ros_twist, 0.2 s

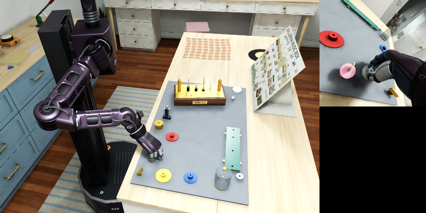R 286 -464 907, 0 0 -100, 85 -53 0, 13, tips 13 27 105, 20 53 105, 5 53 106, -9 34 55, -18 33 50. Base. Camera 302 -1131 1704, 2 77 -64, 100 -6 -5

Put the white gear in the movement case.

twist: {linear: {x: 0.000, y: 0.000, z: 0.000}, angular: {x: 0.00, y: 0.00, z: 0.00}}
gripper: {position: 0.000}
thumb: {thumb_x: 0.000, thumb_y: -0.004, thumb_z: -0.004}
index: {index_x: 0.000, index_y: -0.016, index_z: 0.000}
middle: {middle_x: 0.000, middle_y: 0.012, middle_z: -0.003}
ring: {ring_x: 0.000, ring_y: 0.000, ring_z: 0.000}
little: {little_x: 0.000, little_y: 0.000, little_z: 0.000}
cmd_vel: {linear: {x: 0.000, y: 0.000}, angular: {z: 0.00}}
